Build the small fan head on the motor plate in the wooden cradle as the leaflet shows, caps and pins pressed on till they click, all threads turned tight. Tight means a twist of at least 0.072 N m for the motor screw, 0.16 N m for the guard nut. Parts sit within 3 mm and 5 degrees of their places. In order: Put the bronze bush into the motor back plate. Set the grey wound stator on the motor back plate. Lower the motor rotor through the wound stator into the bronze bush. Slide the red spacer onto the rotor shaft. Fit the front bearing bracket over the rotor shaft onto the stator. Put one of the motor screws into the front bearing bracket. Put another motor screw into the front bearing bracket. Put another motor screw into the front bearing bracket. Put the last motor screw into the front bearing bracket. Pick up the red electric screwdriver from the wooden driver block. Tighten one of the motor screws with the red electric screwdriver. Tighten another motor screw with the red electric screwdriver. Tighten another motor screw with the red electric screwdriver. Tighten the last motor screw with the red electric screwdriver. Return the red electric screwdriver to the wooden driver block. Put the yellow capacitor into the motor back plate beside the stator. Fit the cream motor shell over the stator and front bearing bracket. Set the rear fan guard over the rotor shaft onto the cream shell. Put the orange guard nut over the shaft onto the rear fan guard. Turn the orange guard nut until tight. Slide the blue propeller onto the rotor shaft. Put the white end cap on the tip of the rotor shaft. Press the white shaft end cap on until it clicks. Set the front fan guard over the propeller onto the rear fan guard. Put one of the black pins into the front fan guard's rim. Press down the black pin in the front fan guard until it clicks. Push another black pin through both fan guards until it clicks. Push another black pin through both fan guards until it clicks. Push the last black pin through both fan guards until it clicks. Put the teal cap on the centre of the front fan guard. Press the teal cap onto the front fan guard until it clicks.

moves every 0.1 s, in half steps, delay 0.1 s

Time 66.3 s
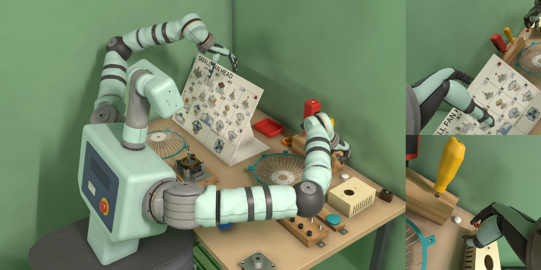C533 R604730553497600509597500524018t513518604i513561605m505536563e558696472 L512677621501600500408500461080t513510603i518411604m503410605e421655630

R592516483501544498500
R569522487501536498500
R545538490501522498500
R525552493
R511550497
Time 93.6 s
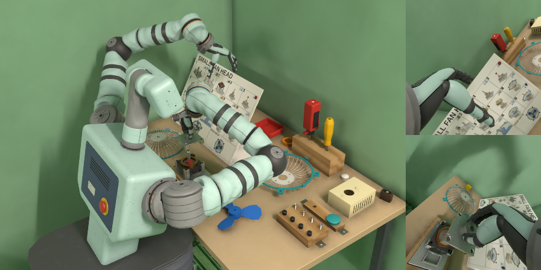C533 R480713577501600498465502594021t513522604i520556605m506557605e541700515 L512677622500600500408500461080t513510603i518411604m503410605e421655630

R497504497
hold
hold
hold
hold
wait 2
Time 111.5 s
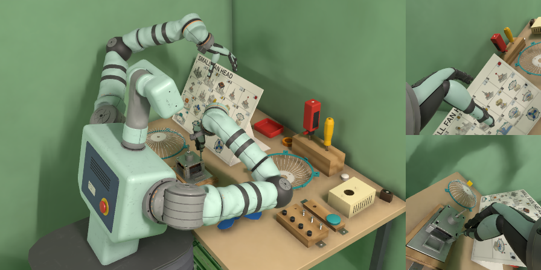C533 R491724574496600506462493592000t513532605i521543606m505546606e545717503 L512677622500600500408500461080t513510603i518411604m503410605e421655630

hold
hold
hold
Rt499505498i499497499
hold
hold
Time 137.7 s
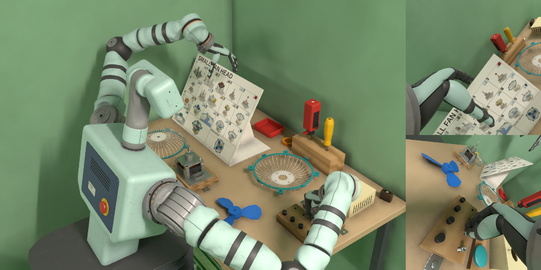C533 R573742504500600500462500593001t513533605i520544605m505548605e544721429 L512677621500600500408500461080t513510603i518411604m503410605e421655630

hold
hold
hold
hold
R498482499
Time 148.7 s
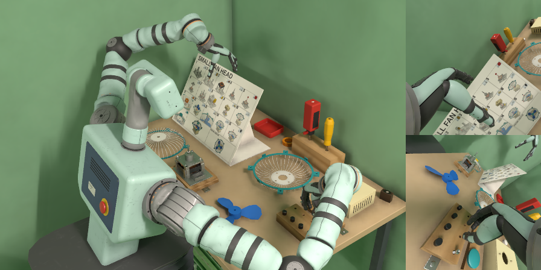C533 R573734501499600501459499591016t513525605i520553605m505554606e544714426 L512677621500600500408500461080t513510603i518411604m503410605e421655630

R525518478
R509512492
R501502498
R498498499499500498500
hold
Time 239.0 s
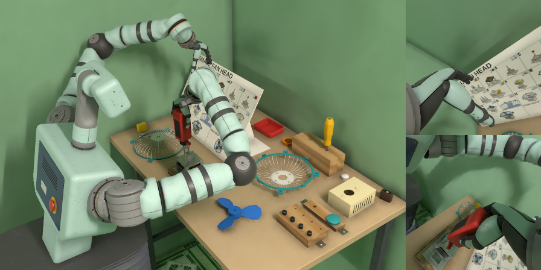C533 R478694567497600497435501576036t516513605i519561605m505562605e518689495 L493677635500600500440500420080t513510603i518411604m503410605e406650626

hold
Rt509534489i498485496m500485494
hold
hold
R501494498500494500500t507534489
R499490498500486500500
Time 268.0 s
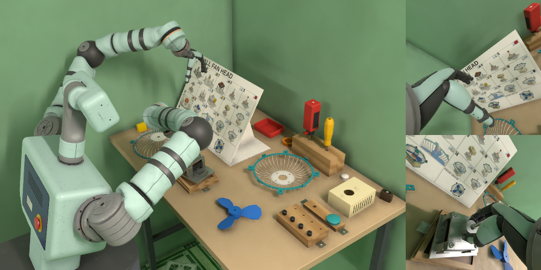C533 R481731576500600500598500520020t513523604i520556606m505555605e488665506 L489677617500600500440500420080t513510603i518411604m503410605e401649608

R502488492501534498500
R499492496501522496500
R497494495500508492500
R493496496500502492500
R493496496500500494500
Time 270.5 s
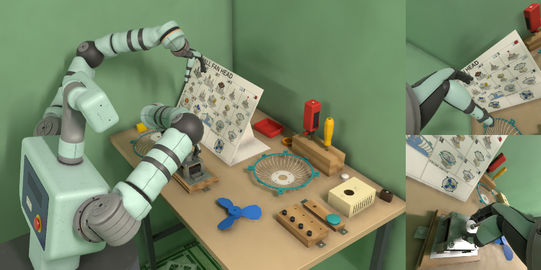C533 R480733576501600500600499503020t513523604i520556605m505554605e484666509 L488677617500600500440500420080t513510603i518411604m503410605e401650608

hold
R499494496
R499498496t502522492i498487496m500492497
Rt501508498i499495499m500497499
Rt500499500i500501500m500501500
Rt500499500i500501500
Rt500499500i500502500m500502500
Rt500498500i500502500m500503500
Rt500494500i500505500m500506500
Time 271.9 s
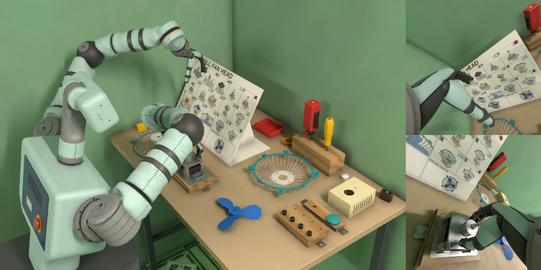C533 R480734575500600500600500503044t513511604i520567606m505567605e484666509 L488677617500600500440500420080t513510603i518411604m503410605e401650608

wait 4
R501474496
R501452496
R499440498
R500438494
R511446483500498500500
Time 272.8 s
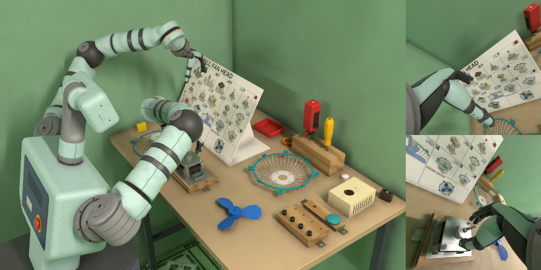C533 R480724575500600500600500503044t513511605i520567606m505567605e483659507 L488677617500600500440500420080t513510603i518411604m503410605e401650608

R527456471500496500500
R548448451500494500500
R561436435500494500500
R568430424500492500500e555480412
R571426423500492500500e554490408
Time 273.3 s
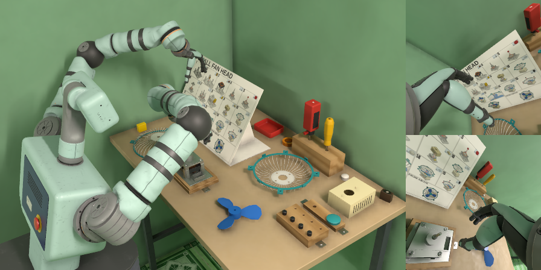C533 R492709564500600500600500508044t513511605i520567606m505567605e494651489 L489677617500600500440500420080t513510603i518411604m503410605e401650608

R573426423500492500500e544492407
R572426425498492499500
R572428425498492499500
R570426425498492499500
R568430426498492499500
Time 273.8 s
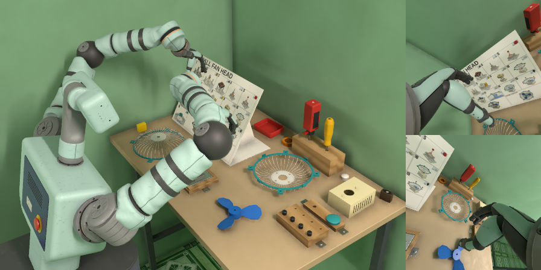C533 R512690543500600501599500517044t513511605i520567606m505567605e503649462 L488677617500600500440500420080t513510603i518411604m503410605e401650609

R563436433500492500500
R546452449500494500500
R528468469
R510484486
R501494496
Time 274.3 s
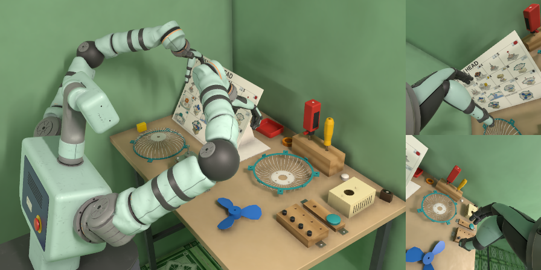C533 R525677530500600501598500522044t513511605i520567606m505567605e504650451 L489677617500600500440500420080t513510603i518411604m503410605e401650609

hold
hold
hold
Li499500500m500506500
Li498500500m500528495
Li496500500m501547477
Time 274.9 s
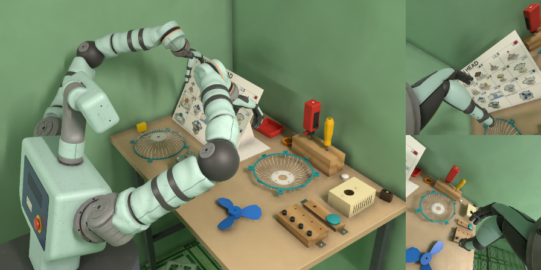C533 R525677530500600500598500522044t513511605i520567606m505567605e504650451 L489677617500600500440500420080t513510603i517411604m503420605e401650609

Li496500500m502544463
Lm503525466
hold
Lm500502493
Lm500500495
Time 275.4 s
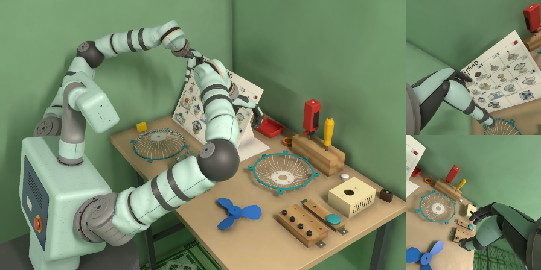C533 R525677530500600500598500522044t513511605i520567606m505567605e504650451 L489677617500600500440500420060t513511603i513412604m505464566e401650608

B500499500
B499490500
B497475500
B496462501
B496456501
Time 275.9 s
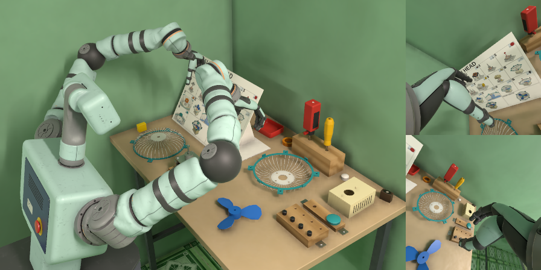C533 R529677522500600500598500522044t513511605i520567606m505567605e509650441 L492677609500600499440500420060t513511603i513412604m505463562e406649599

B496459500
B497470500
B499486500
hold
hold
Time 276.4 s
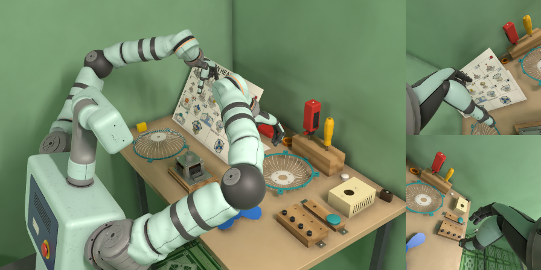C533 R536677509500600500598500522044t513511605i520567606m505567605e515650432 L499677596500600500440500420060t513511603i513412604m505463562e411650589

hold
hold
hold
hold
hold
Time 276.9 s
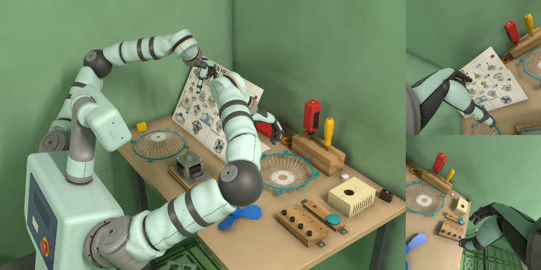C533 R536677509500600501598500522044t513511605i520567606m505567605e515650431 L499676596500600500440500420060t513511603i513412604m505463562e412650588

hold
hold
L485508508503502503500t500497501i500503501
L468524522505504506500t500492501i500509501
L447542539508506507500t500489501i500512501
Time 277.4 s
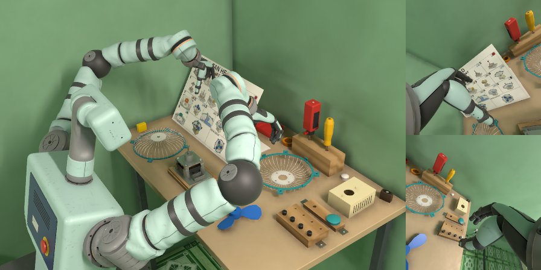C533 R536677510500600500598500522044t513511605i520567606m505567605e515650431 L497679598498600502439500421058t513509604i513414605m505463562e410650589

L432554553512510510500t500488501i500510500
L426562560513510512500t500489500
L424564559513510514500t500499500i500497499
L425564557513510514500t500491500i500506500m500500499
L425562557513510512500t500499500i500501500m500501500
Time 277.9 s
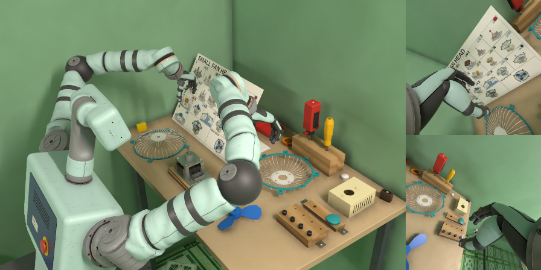C533 R536677510500600500598500522044t513511605i520567606m505567605e515650431 L476697616488598515431503427039t513495605i513425606m505463562e390659598

L424562559513510512500t500497500i500503500m500500501
L424564559513510514500t500497500i500504500m500500501
L425564557513510514500t501484498i501517498m500500498
L425564557513510512500t500502500i499500500m500500499
L424562559513510512500t499504500i499496500m500500501
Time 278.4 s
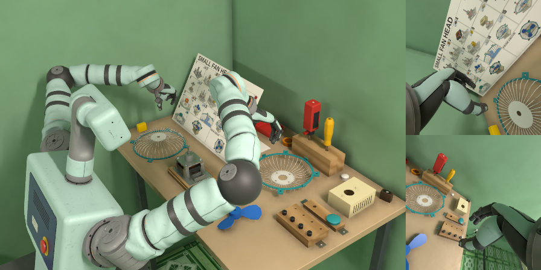C533 R536677510500600500598500522044t513511605i520567606m505567605e515650431 L455716633479594528424503435021t513484604i513438605m505464561e371669599

L424562559513510512500t499508500m500500501
L425564557513510512500
L425564555513510512500
L428558554511510512500
L438552546512508510500
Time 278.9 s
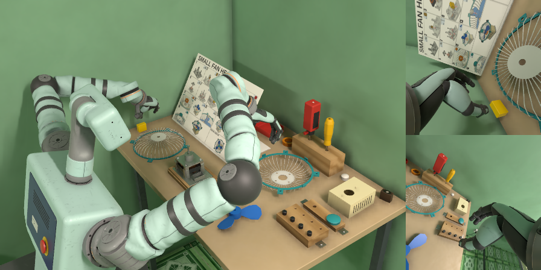C533 R535677510500600500598500522044t513511605i520567606m505567605e515650431 L434734650472587541418500443033t512492604i512430606m505464562e359674597

L458542529508506507500
L479530515
L491516503502500501500
hold
hold
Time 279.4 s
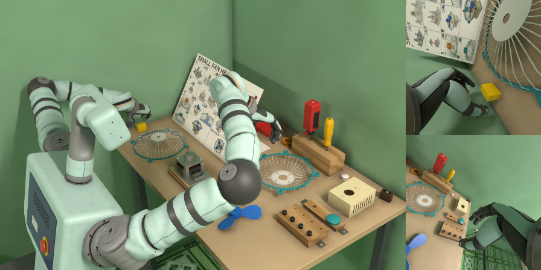C533 R536677510500600500598500522044t513511605i520567606m505567605e515650431 L428742655470584546416500445033t512492604i512430606m505464562e358675596

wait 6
L501494498
hold
hold
L501496498
hold
L499498498
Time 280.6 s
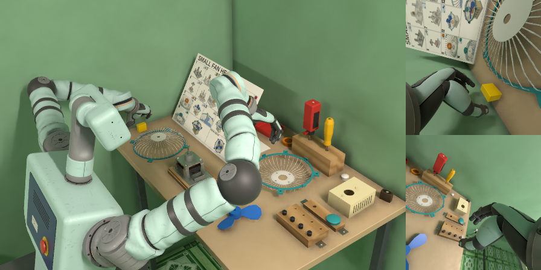C533 R536677510500600500598500522044t513511605i520567606m505567605e515650431 L428741655470584546416500445033t512492604i512430606m505464562e358675597

L499512496
L501524496
L502526499
L501520498
L499510498
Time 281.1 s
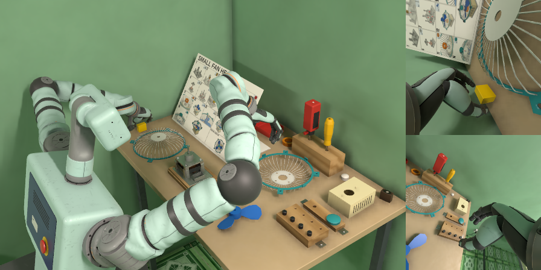C533 R536677510500600500598500522044t513511605i520567606m505567605e515650431 L429747655470584546416500445033t512492604i512430606m505464562e360676598

hold
hold
Lt500496500i500502500
Lt500491500i500508500
Lt500487500i500511500
Lt500499500i500503500
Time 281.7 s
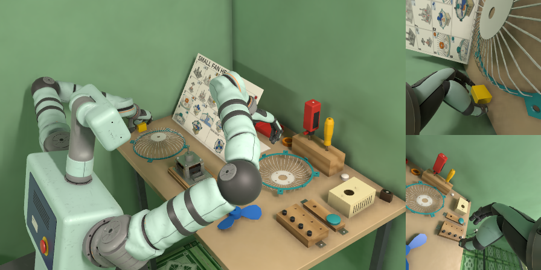C533 R536677510500600500598500522044t513511605i520567606m505567605e515650431 L428748655470584546416500445026t512487604i512434606m505464562e361676598

Lt501494499i501505499m500500499
Lt501492498i502509498m500500497
Lt501488498i501512498
Lm500500497
Lm500500497
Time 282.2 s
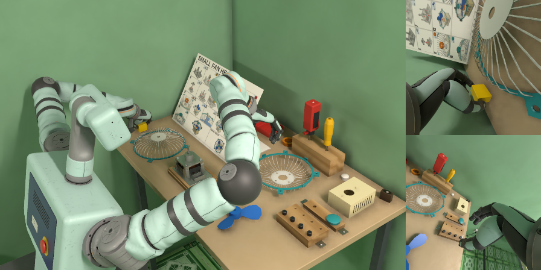C533 R536677510500600500598500522044t513511605i520567606m505567605e515650431 L428748655470584546416500445019t513483604i513439605m505464560e361676598

hold
Lm500500497
hold
hold
L499476498t500489498m500500498
L501454496
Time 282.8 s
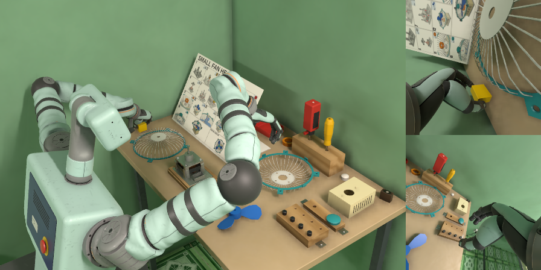C533 R536677510500600500598500522044t513511605i520567606m505567605e515650431 L428746655470584546416500445019t513483604i512439605m505463555e360676597

L508444488500498500500
L515444477500500500500m500499498
L532454462500508500500
L548468443500514500500
L561474426500516500500
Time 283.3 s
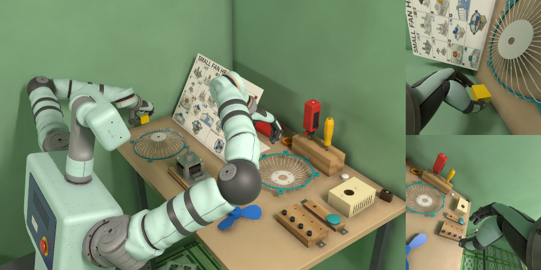C533 R535677510500600500598500522044t513511605i520567606m505567605e515650431 L434735649472584547414500448019t512483604i512439605m505463553e358674596

L570474417500516500500
L575472414500518500500e548486514
L576472412500518500500e558482515
L574470411500518500500e563480512
L574474413500518500500
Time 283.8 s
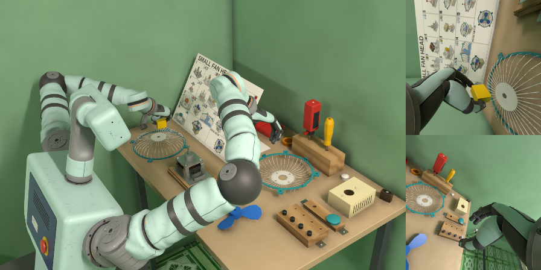C533 R536677510500600500598500522044t513511605i520567606m505567605e515650431 L454729626480584551407500463019t512483604i512439605m505462553e368672599

L574474413500518500500
L574472411498518499500
L574472411498518499500
L574472411500518500500
L575474414500520500500
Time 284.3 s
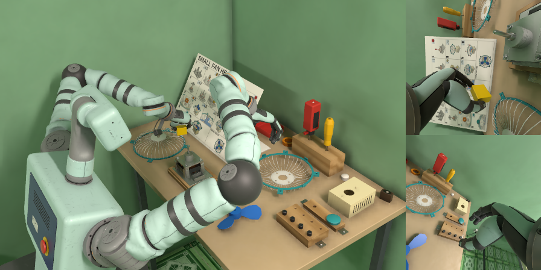C533 R536677510500600500598500522044t513511605i520567606m505567605e515650431 L478721600489584554402500481019t512483604i512439605m505462553e393665600

L575476414500520500500e587476480
L574476413501518498500
L574476411499518498500e585476465
L574476411498518499500e586476456
L574478413500518500500e582484455
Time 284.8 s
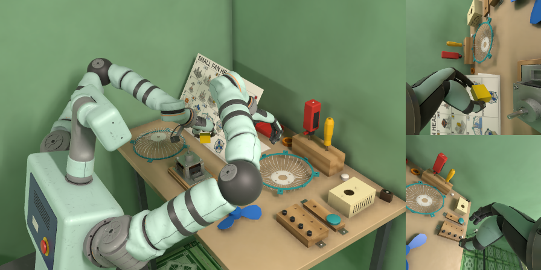C533 R536677510500600500598500522044t513511605i520567606m505567605e515650431 L497716579498584555400500497019t512483604i512439605m505462553e412659594

L570478418501518498500
L564480425499516498500
L546486445499512498500e546494464
L526490468501508498500e527490472
L510492486e510494488
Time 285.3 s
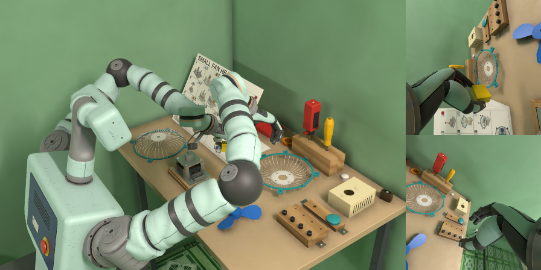C533 R536677509500600500598500522044t513511605i520567606m505567605e515650431 L515712559505584555401500510019t512483604i512439605m505462553e431654580

Le506500495
hold
hold
hold
hold
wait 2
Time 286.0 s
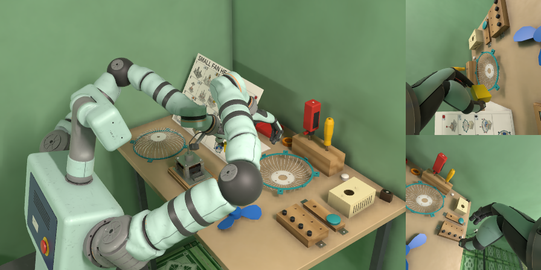C533 R536677510500600500598500522044t513511605i520567606m505567605e515650431 L515712559506584555401500511019t512483604i512439605m505462553e431654580

hold
L496498501
hold
L498498501
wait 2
L483504501500490500500
L467512505500478500500
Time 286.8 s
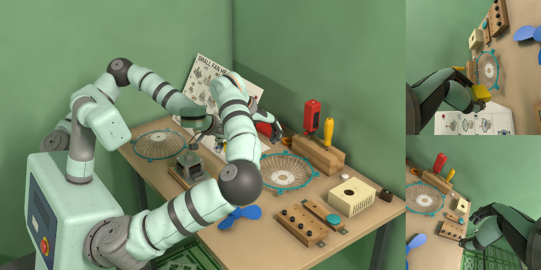C533 R536677510500600500598500522044t513511605i520567606m505567605e515650431 L513713559504584555400500508019t512483604i512439605m505462553e431654580

L450522508500464500500
L433532514500450500500
L425536515500444500500
L425536515500442500500
L436536512499448502500
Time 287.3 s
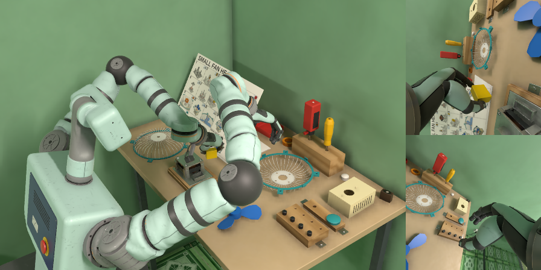C533 R536677510500600500598500522044t513511605i520567606m505567605e515650431 L496722563481584551407501464019t512483604i512439605m505462552e432651577

L452538509501458502500
L469548507501476502500
L482556503
L491548502500498500500
L496532499
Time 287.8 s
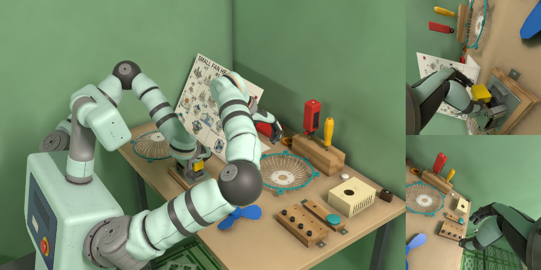C533 R536677510500600500598500522044t513511605i520567606m505567605e515650431 L488735564471584546416500446019t512483604i512439605m505462552e437656576

L496514499
hold
hold
hold
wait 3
L498500499498500499500
